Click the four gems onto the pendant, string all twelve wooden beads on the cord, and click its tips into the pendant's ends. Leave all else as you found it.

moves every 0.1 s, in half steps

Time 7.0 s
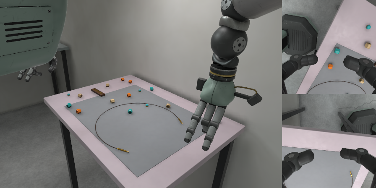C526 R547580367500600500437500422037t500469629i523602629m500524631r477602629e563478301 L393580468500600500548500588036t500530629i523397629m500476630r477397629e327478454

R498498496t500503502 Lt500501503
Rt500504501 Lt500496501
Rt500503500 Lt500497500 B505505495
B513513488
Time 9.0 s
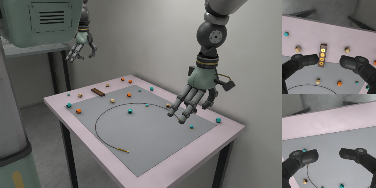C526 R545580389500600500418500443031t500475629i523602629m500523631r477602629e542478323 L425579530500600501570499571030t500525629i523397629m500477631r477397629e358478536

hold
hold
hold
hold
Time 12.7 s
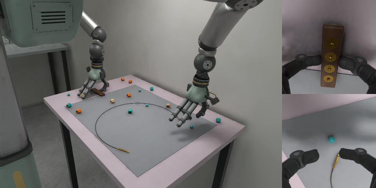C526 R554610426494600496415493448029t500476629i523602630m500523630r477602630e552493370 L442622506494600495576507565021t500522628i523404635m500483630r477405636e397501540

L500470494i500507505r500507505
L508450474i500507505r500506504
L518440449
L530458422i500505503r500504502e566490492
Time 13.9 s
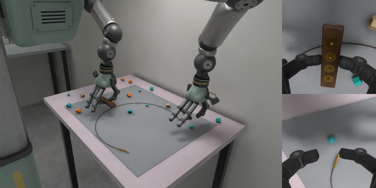C526 R554610426494600497415493448029t500476629i523602630m500523630r477602630e552493370 L463611453495600495575507565021t500522628i523417643m500483630r477421645e440508521

L536502400i500500499
L531516415i500504502r500501500
L523534436i500506503
L512540468
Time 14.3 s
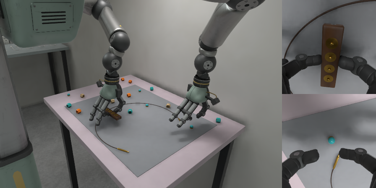C526 R554611426494600497415493448029t500476629i523602630m500523630r477602630e552493370 L470616436494600495575507566021t500522628i523421645m500483630r477422645e453515505

L500536492
L496528501
L499516501
L497508500
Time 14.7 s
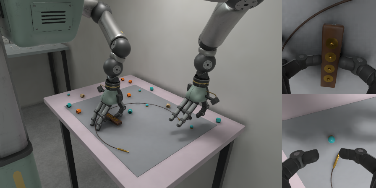C526 R554610427494600496415493448029t500476629i523602630m500523630r477602630e552493370 L470621436494600494575508565021t500522628i523420644m500483630r477420644e453518503

hold
hold
hold
R490512492500502500500t500502500i500501499m500499500r500501499 L496506501t500496499i500501501m500506498
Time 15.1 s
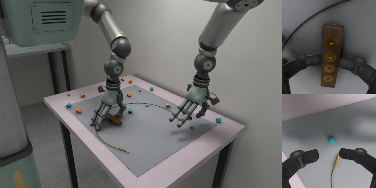C526 R554611426494600497415493448029t500476629i523602630m500522630r477602630e552493370 L470621436493600494575509565021t500522628i523420644m500483630r477420644e453518503

R485526486t500505500m500495500 L496508501t500499500i500501500m500502500r500501500
R486532488 L494508500t500501500i500501500m500500499r500501500
R493532495t500504500m500495500 Lm500500499r500501501
R497528500t500503500m500495500 Lt500501499i500501501m500499499r500501501
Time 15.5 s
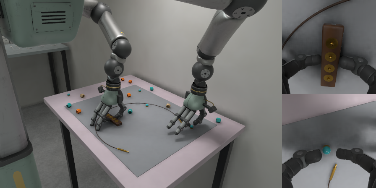C526 R552618424494600496414493449019t500480629i523601631m500517630r477601631e551497370 L470621436493600494575510565024t500523628i523419643m500482630r477418643e452518504

R499522501t500503500m500495500 Lt500501500
R497512500t500503499m500495500 L494500500t500503500m500498500
R497502500t500504499m500495500 L494490500i500503502m500498500r500503501
Rm500495500 L496474501t500502500i500504502r500503501
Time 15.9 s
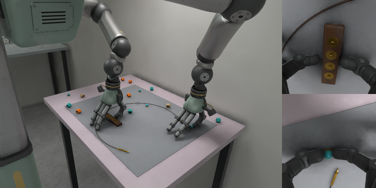C526 R552621424494600497414493449011t500484629i523601631m500512631r477601631e551500371 L470620436494600494575509565028t500525628i523420644m500480630r477420644e452518504

Rt500499500m500499500 L501458507503502497500t500499500r500502501
Rt500500499i500501499m500497498r500501499 L514446539501508499500i500489494m500498500r500490495
Rt500503498i500498502m500494496r500498502 L527448575501516499500i500484490r500487493
Rt500504498i500494505m500493496r500494505 L537468601501526499500i500482488r500484490
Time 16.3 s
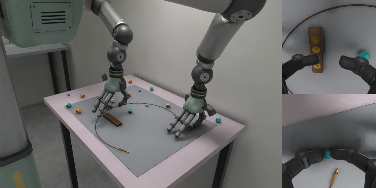C526 R552621424494600497414493449009t500483628i523599632m500510630r477599632e551500371 L474609447494600496581507559029t500524628i523410638m500478630r477411639e451510510

R497496503t500504498i500493506r500493506 L538490611500534500500t500500501i500487491r500486490e472450549
R497482500t500505498i500493506m500493497r500493506 L539500613499540499500i500492494
R492466500t500504499i500494504m500496499r500494504e504478499 L542500610499542499500i500495496r500493495
R464448505t500502499i500498502m500498499r500498502 L542500613501546499500
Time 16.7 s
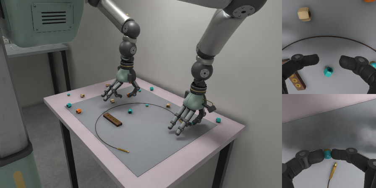C526 R551616425494600497414493449009t500484628i523590639m500510630r477590639e552497370 L484609472493600498595507532029t500525629i523398630m500478630r477398630e445500519

R433442512500498500500 L542500613501546499500
R407460519500496500500t500502499i500499500m500497498r500499500 L541500614500544500500
R390486524499494501500i500499500m500496498r500499500 L539500613500542500500
R380498525499492501500i500499501r500499501 L539500610500538500500
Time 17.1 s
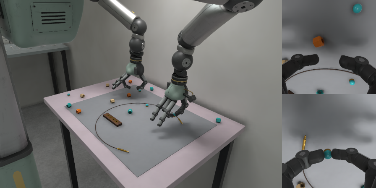C526 R530609429494600496416493446009t500484628i523590639m500511630r477590639e552495372 L493610497493600500600507500029t500525629i523397629m500478630r477397629e443495522

R380498525500492500500i500497501r500497501e490516558 L536502600500532500500e512484492
R383498522500492500500i500498501r500498501e487516566 L528500577500522497500
R380500522501490501500i500501499r500501499e479522575 L521498559501514499500
R383498522501490501500i500501500r500501500 L510498532501508499500
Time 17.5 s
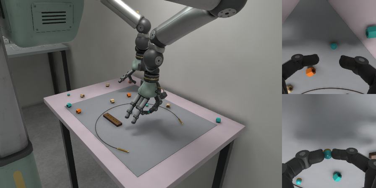C526 R505609434494600496420493440009t500484628i523589639m500511630r477589639e549499386 L499610513493600501599507485029t500525629i523397629m500478630r477398629e445492521

R383496522500490500500 L502498509
R380498522499492501500
R384498524500494500500i500501499r500501499
R387500521500494500500
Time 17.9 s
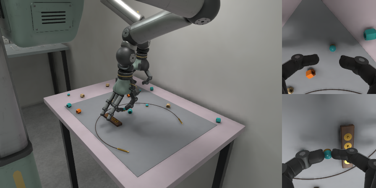C526 R479609439495600496424493436009t500484628i523589640m500511630r477589640e540505405 L500610513493600501598507484029t500525629i523397629m500478630r477398629e445492521

R401502519
R424510514501498501500i500499500r500499500
R446518508
R474514501500500500500
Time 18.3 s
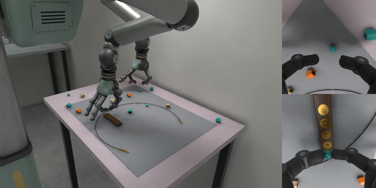C526 R464612442494600496425493435009t500484628i523588640m500511630r477588640e530512417 L499610513493600501598507484029t500525629i523397629m500478630r477398629e445492521

hold
hold
hold
hold
L497498497
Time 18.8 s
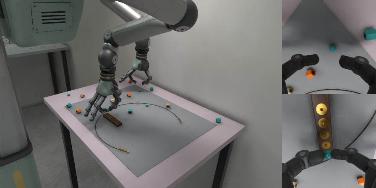C526 R465612442495600495424493435009t500484628i523588640m500511630r477588640e529512417 L500610513493600501598507484029t500525629i523397629m500478630r477398629e445492521

hold
hold
hold
R500512500
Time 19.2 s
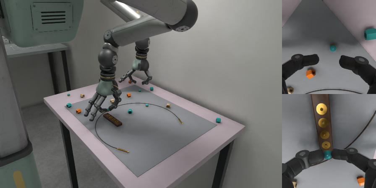C526 R465613442495600496425493435009t500484628i523588640m500511630r477588640e529512417 L499610513493600501598507484029t500525629i523397629m500478630r477398629e445492521

R500524500
R499524499e497508500
R499516499
R499508499
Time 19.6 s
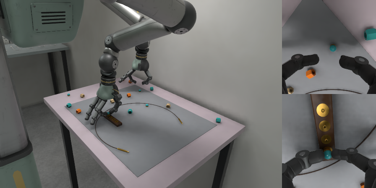C526 R465617442495600495425493435009t500484628i523588640m500511630r477588640e528514418 L499610513493600501598507484029t500525629i523397629m500478630r477398629e445492521

R499504499
R500502497
hold
hold
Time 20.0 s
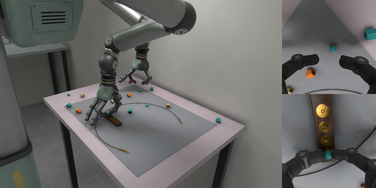C526 R465618442494600496424493435009t500484628i523588640m500511630r477588640e528515417 L499610513493600501598507484029t500525629i523397629m500478630r477398629e445492521

R499500499
hold
hold
Rt500501500m500498499
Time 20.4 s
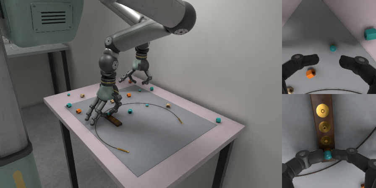C526 R465618442494600495424493435009t500484628i523588640m500511630r477588640e528515417 L499610513493600501598507484029t500525629i523397629m500478630r477398629e445492521

R499502499t500500501m500499500
Rt500499500m500501500
hold
Rt500498500m500501500
Rm500501500
Rm500501500
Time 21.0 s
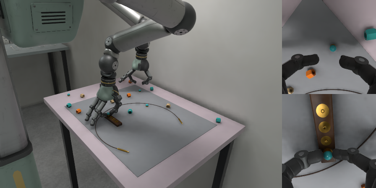C526 R465618442494600495424493435013t500482629i523588640m500513630r477588640e528515417 L499610513493600501598507484029t500525629i523397629m500478630r477398629e445492521

R500496497
R500482497
R499470499t500501500i500506496m500502500r500506496
R497476500i500509494r500509494
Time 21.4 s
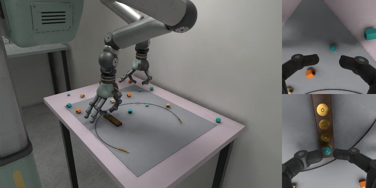C526 R465614442494600496424493435014t500482629i523591638m500514630r477591638e529513418 L499610513493600501598507484029t500525629i523397629m500478630r477398629e445492521

Ri500510493r500510493 L497498497
Ri500508494r500508494
Ri500506495r500506495
Rt500502500i500504496m500498500r500504496
